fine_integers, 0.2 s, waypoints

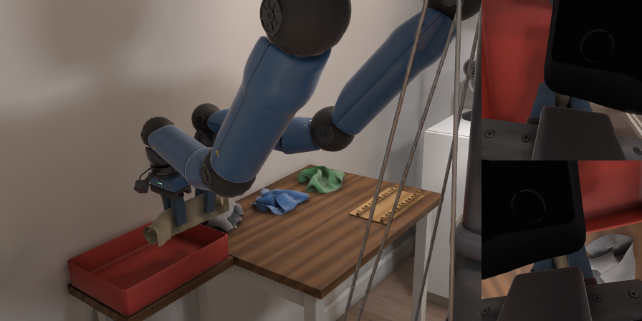R 613 -44 134, 0 12 -99, 100 0 0, 19. L 613 48 134, 0 -13 -99, -100 0 0, 19. Base. Camera -380 799 702, 67 -66 -33, -71 -70 -5
61280,-4409,13387,-21570,-21637,-1344,1902,61308,4771,13410,21587,-21572,1391,1870,0,0,0

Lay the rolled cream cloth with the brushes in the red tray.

61261,-4315,13400,-21564,-21662,-1326,1513,61301,4839,13443,21570,-21568,1409,1484,113,538,0
